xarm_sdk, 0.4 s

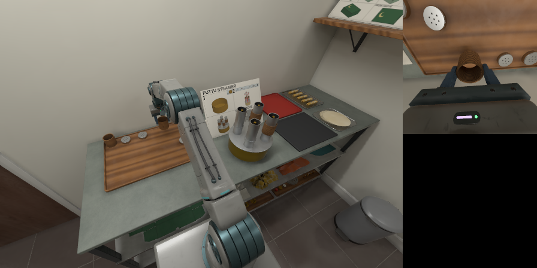R 757 44 946, 15 1 -99, -3 100 0, 59. Base. Head -23 44. Camera -1 118 1545, 66 -28 -70, -39 -92 0
arm.set_servo_cartesian([756.6, 44.2, 946.2, 179.7, 8.8, -178.3])
arm.set_gripper_position(454)
base.move(0.0, 0.0, 0.0)
head.move(-23.1, 44.4)

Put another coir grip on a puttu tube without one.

arm.set_servo_cartesian([688.7, -29.0, 993.5, 180.1, 8.4, -180.1])
arm.set_gripper_position(379)
